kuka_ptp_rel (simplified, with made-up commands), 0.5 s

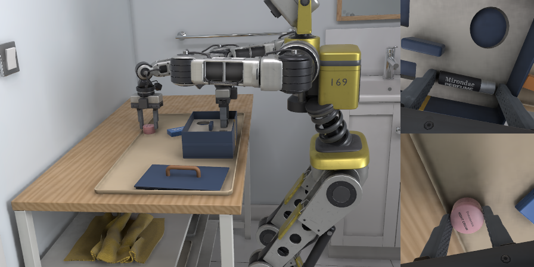R joints 82 13 -84 40 -98 86 -63, 606 -153 32, 0 0 -100, -100 -1 0, 45. L joints 91 -3 -94 100 -90 86 -70, 301 -98 77, 0 0 -100, 11 -99 0, 89. Torso joints 351. Base. Camera -18 1411 534, 25 -92 -31, -97 -25 -5

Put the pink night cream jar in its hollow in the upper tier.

R: PTP_REL {A1 1.30, A2 1.22, A3 0.29, A4 2.67, A5 0.38, A6 1.59, A7 1.37}
R: GRIP(42.2)
L: PTP_REL {A1 1.43, A2 0.25, A3 1.65, A4 0.42, A5 1.65, A6 1.31, A7 0.11}
L: GRIP(83.2)
